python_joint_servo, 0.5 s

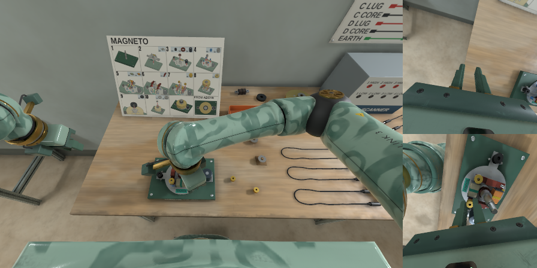R joints 79 6 -96 113 105 -109 -156, 301 35 72, 0 0 -100, 88 48 0, 15. L joints 39 87 -46 130 92 -83 -110, 384 381 120, 27 1 -96, 1 -100 0, 24. Torso joints 332. Base. Head 0 55. Camera 140 0 537, 57 0 -82, 0 -100 0
right.servo_j([1.377, 0.112, -1.677, 1.971, 1.841, -1.909, -2.720])
right.gripper.move(0.015)
left.servo_j([0.683, 1.520, -0.801, 2.273, 1.600, -1.454, -1.920])
left.gripper.move(0.024)
torso.move(0.332)
base.move(0.000, 0.000, 0.000)
head.move(0.000, 0.962)

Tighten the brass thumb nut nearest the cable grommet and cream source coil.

right.servo_j([1.420, 0.106, -1.727, 1.965, 1.826, -1.830, -2.221])
right.gripper.move(0.000)
